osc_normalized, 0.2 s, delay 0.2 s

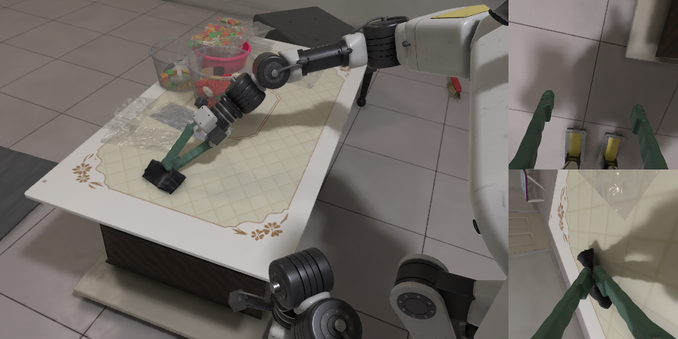R 828 -226 432, 49 62 -61, -26 -56 -79, 2. L 429 67 331, 0 0 -100, 0 -100 0, 124. Camera 380 464 1097, 25 -73 -64, -93 -37 7

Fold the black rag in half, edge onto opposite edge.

[-0.016, -0.037, -0.009, 0.003, -0.004, -0.002, 1.00, 0.000, 0.000, 0.000, 0.000, 0.000, 0.000, -1.00]
